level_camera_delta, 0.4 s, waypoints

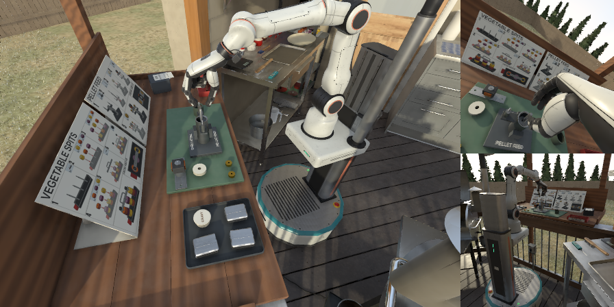R -112 471 748, -8 99 -8, -100 -8 2, 30, tips 21 41 177, 34 93 178, 9 92 178, -14 58 92, -31 56 83. Base. Camera 1649, 0 71 70, 100 0 0

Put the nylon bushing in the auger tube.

R500492500500500500500t500500500i501499501m500500500r500499501l501500502 B500500500
